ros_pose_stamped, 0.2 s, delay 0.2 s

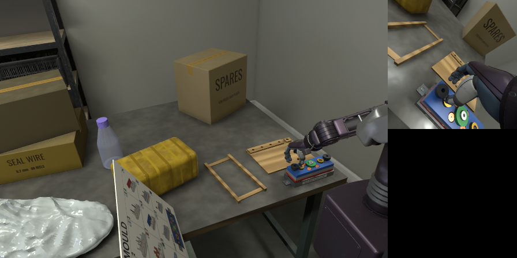R 475 -79 76, 1 0 -100, 95 31 1, 32, tips 9 18 104, 19 63 105, 6 64 106, -8 34 55, -18 32 50. Base. Camera -256 405 741, 84 -14 -52, -20 -98 -7
pose: {position: {x: 0.4751, y: -0.0792, z: 0.0760}, orientation: {x: 0.588, y: 0.809, z: 0.003, w: 0.002}}
gripper: {position: 0.0324}
thumb: {thumb_x: 0.0089, thumb_y: 0.0182, thumb_z: 0.1042}
index: {index_x: 0.0194, index_y: 0.0628, index_z: 0.1054}
middle: {middle_x: 0.0057, middle_y: 0.0635, middle_z: 0.1057}
ring: {ring_x: -0.0084, ring_y: 0.0341, ring_z: 0.0553}
little: {little_x: -0.0182, little_y: 0.0325, little_z: 0.0500}
base: {forward: 0.0000, left: 0.0000, turn_left: 0.000}

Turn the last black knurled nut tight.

pose: {position: {x: 0.4870, y: -0.0437, z: 0.0758}, orientation: {x: 0.572, y: 0.820, z: 0.000, w: 0.003}}
gripper: {position: 0.0356}
thumb: {thumb_x: 0.0153, thumb_y: 0.0152, thumb_z: 0.1044}
index: {index_x: 0.0194, index_y: 0.0633, index_z: 0.1055}
middle: {middle_x: 0.0056, middle_y: 0.0633, middle_z: 0.1057}
ring: {ring_x: -0.0084, ring_y: 0.0341, ring_z: 0.0554}
little: {little_x: -0.0180, little_y: 0.0325, little_z: 0.0501}
base: {forward: 0.0001, left: 0.0001, turn_left: 0.000}
